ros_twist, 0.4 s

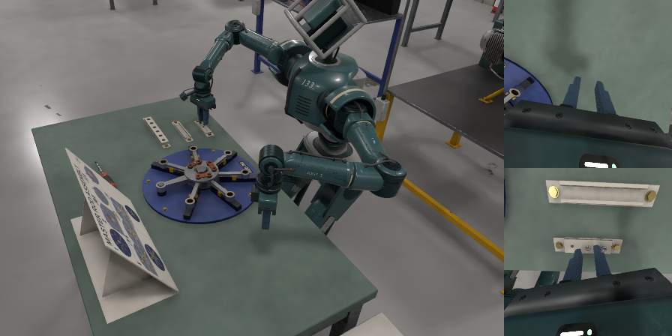R 394 -301 44, 0 0 -100, 42 -91 0, 22. L 406 429 140, 0 0 -100, 42 91 0, 28. Base. Camera 765 1191 955, -30 -74 -60, -94 34 4

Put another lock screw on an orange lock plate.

right_twist: {linear: {x: 0.001, y: 0.000, z: -0.037}, angular: {x: 0.01, y: -0.02, z: 0.00}}
right_gripper: {position: 0.022}
left_twist: {linear: {x: 0.000, y: 0.000, z: 0.000}, angular: {x: 0.00, y: 0.00, z: 0.00}}
left_gripper: {position: 0.028}
cmd_vel: {linear: {x: 0.000, y: 0.000}, angular: {z: 0.000}}
